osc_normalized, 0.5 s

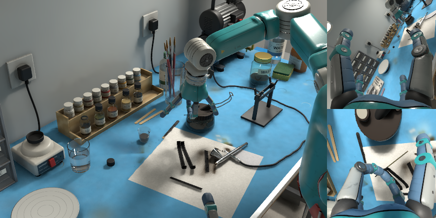R 309 -546 90, 5 -10 -99, -8 99 -10, 0, tips 0 -4 113, 81 0 119, 0 6 112, -85 0 117. L 401 83 293, 12 -99 -7, -99 -11 -10, 126, tips 0 73 123, 73 0 123, 0 -73 123, -73 0 123. Camera 506 482 787, -9 -83 -55, -100 10 2

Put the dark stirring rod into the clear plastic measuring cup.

[0.289, -0.008, 0.316, 0.071, -0.450, -0.126, 0.99, 0.000, 0.000, 0.000, 0.000, 0.000, 0.000, 0.000, 0.000, 0.000, 0.000, 0.000, 0.000, 0.000, 0.000, 0.000, 0.000, 0.000, 0.000, -1.00, 0.000, 0.000, 0.000, 0.000, 0.000, 0.000, 0.000, 0.000, 0.000, 0.000, 0.000, 0.000]
